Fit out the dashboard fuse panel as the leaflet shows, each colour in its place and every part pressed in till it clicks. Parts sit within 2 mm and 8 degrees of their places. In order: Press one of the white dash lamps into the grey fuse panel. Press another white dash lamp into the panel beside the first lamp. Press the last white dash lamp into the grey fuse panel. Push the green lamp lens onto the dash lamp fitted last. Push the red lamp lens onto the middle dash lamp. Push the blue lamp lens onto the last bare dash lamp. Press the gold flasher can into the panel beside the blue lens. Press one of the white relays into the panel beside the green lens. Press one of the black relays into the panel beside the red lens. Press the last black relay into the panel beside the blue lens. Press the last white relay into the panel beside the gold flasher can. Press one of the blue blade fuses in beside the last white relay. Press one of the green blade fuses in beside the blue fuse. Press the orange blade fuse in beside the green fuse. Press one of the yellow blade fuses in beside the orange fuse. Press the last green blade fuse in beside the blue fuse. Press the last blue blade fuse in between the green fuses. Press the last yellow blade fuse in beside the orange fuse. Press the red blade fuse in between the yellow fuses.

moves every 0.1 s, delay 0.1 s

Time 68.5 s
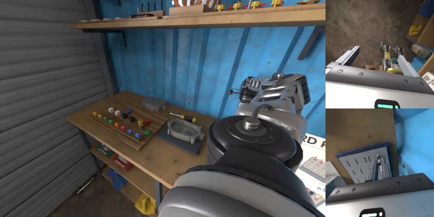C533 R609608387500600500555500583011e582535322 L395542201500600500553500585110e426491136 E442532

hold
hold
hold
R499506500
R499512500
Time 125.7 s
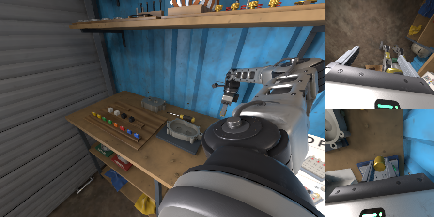C533 R588599390499600500554500584029e583526320 L395542201500600500553500585110e426491136 E442532

R507500500
hold
hold
hold
B496500500
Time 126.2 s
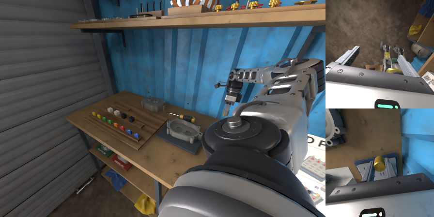C533 R590599390500600500554500584029e583526320 L395542201500600500553500585110e426491136 E442532

B484500500
B469500500
B456500501
B448500501
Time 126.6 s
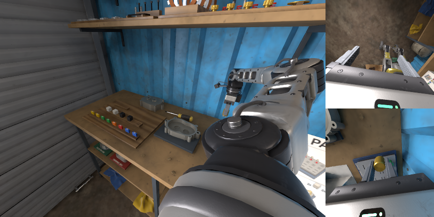C533 R590599389500600500554500584029e585526319 L395542201500600500553500585110e429491134 E442532

B445500501
B447500500
B455500500
B468500500
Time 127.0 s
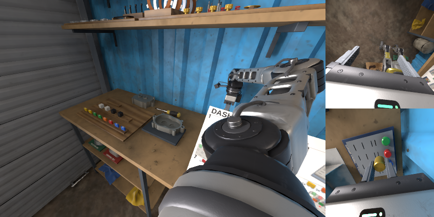C533 R590599390500600500554500584029e584526319 L395542201500600500553500585110e428491135 E442532

B484500500
R498500501
hold
hold
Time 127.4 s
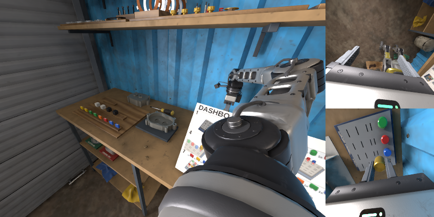C533 R590599390500600500554500584029e583526320 L395542201500600500553500585110e426491136 E442532

hold
hold
hold
hold
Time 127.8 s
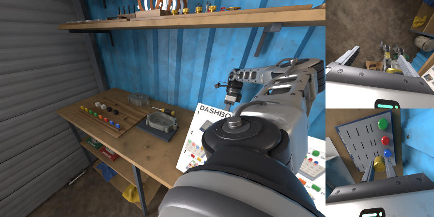C533 R590599390500600500554500584029e583526320 L395542201500600500553500585110e426491136 E442532

R505501500
R510502500
R518505500
R524507500
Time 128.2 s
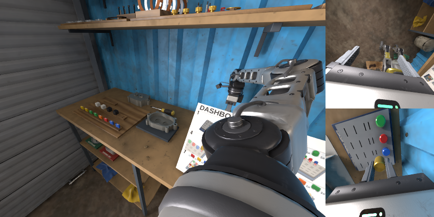C533 R594600389500600500554500584029e582527321 L395542201500600500553500585110e427491136 E442532

R526511500
R523514499
R514514500
R505512500
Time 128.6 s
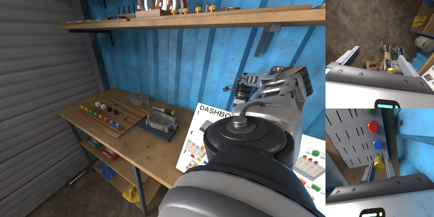C533 R603605389499600500554501584029e581531323 L395542201500600500553500585110e426491136 E442532

R500508500
R500504500
hold
hold
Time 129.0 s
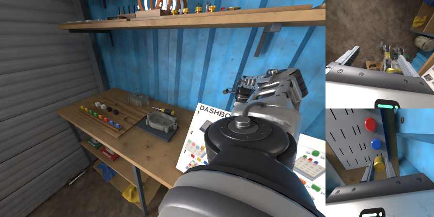C533 R604608389500600500554500584029e580533324 L395542201500600500553500585110e426491136 E442532

hold
R499506500
R499512500
R499511501
R500508500
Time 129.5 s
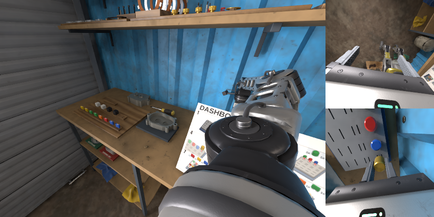C533 R603610389500600500554501584029e579534325 L395542201500600500553500585110e426491136 E442532

R500508500
R500510500
R500511500
R500509500
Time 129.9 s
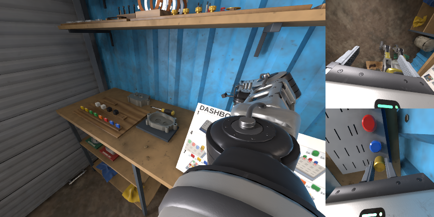C533 R604614389500600500554500584029e578536326 L395542201500600500553500585110e426491136 E442532

R500508500
hold
R499504500
R499500500
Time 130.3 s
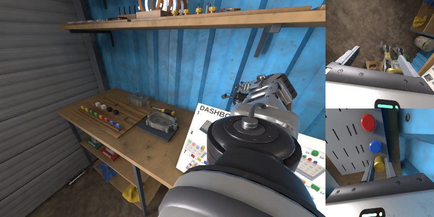C533 R604615390500600500555500584029e578537328 L395543201500600500553500585110e427491137 E442532

R500499500
R500498500
hold
hold
R500500500
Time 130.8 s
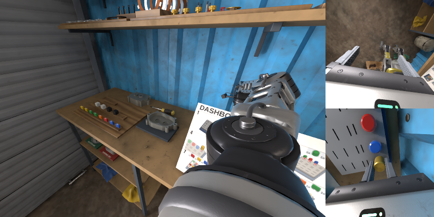C533 R604615389500600500555500584029e578536326 L395542201500600500553500585110e426491136 E442532

hold
hold
hold
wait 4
R500500500500500500510
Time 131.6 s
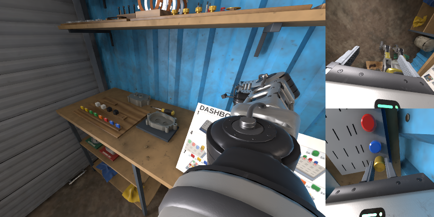C533 R604615389500600500555500584029e578536326 L395542201500600500553500585110e426491136 E442532

R500500500500500500508
hold
hold
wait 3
Re503502498
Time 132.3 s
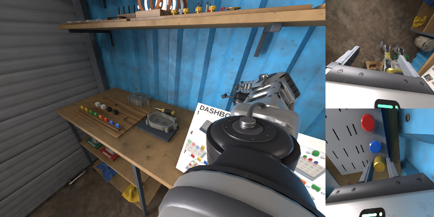C533 R604615389500600500555500584037e578536326 L395542201500600500553500585110e426491136 E442532

Re503506497 Le500500500
Re503509497
Re503507496
Re504509495
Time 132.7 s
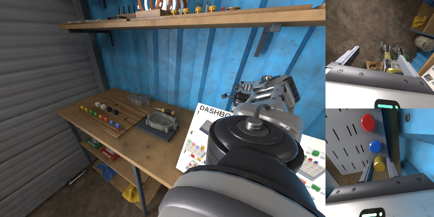C533 R604615389500600500554500584037e580538325 L395542201500600500553500585110e426491136 E442532

hold
hold
hold
hold
